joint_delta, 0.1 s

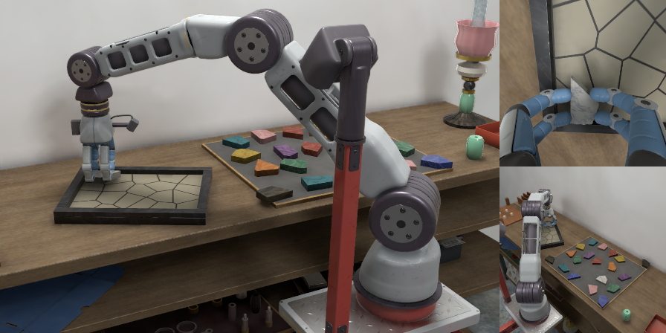R joints -45 39 70 0 72 -113, 790 469 27, 0 -1 -100, -93 37 0, 23, tips 18 -21 130, 18 17 131, -18 23 130, -18 -24 130. Torso joints 176. Camera -587 785 620, 83 -41 -38, -44 -90 1

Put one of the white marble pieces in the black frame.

R500502505500493500485t500508496i500485492m500486494r500514494
